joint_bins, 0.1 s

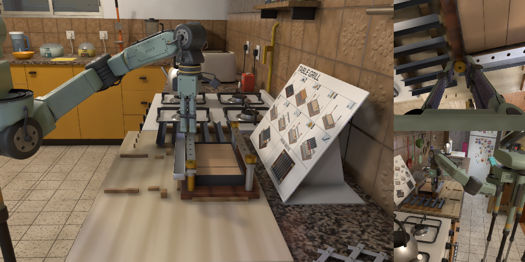R joints -52 106 68 98 -110 -108 153, 693 2 102, 0 0 -100, -43 -90 0, 23. Torso joints 579. Base. Camera 481 -860 401, 25 91 -34, 97 -26 1

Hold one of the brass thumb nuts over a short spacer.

129 126 126 128 129 126 138 33 128 128 128 128
